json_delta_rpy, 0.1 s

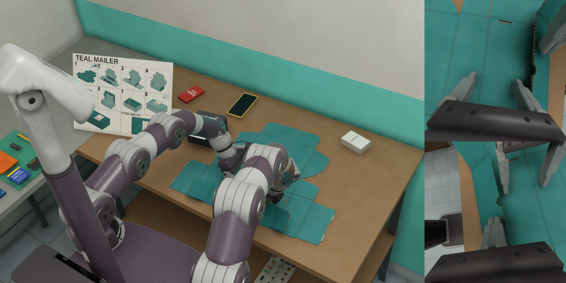R 511 13 47, -2 48 -88, 100 1 -2, 0. L 592 102 20, 1 -47 -88, -100 -2 0, 81. Base. Camera -350 -567 1311, 56 47 -69, 56 -82 -11

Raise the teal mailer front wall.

{"right": {"position": {"x": 1.2, "y": -0.1, "z": -0.9}, "rotation": {"roll": -0.3, "pitch": -0.2, "yaw": 0.5}, "grip": 0.05}, "left": {"rotation": {"roll": 0.1, "pitch": -0.1, "yaw": 0.1}, "grip": 0.74}}
